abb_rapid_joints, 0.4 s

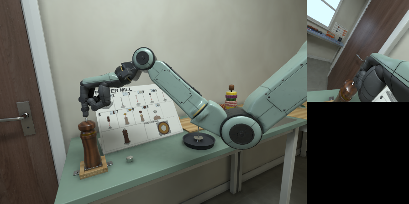R joints -5 36 98 12 -75 -3, 807 131 209, 36 20 -91, 90 19 40, 0, tips 27 53 97, 23 58 149, 8 52 90, -14 48 80. Torso joints 589. Base. Camera 404 488 325, 40 -90 -19, -92 -39 -6
MoveAbsJ [-4.6,35.9,98.4,12.3,-74.5,-2.9], vmax, fine, tool0;
g_MoveTo 0.0;
Set_thumb [27.2,52.8,96.5];
Set_index [23.2,57.6,149.0];
Set_middle [7.9,52.4,89.7];
Set_ring [-13.7,48.0,80.2];
Set_torso [588.5];
Set_base [0.0,0.0,0.0];

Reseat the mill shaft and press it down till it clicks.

MoveAbsJ [-4.5,35.5,97.9,12.4,-73.6,-3.2], vmax, fine, tool0;
Set_thumb [27.6,53.0,96.9];
Set_index [23.2,57.5,148.9];
Set_middle [7.5,52.6,90.1];
Set_ring [-13.7,48.0,80.1];
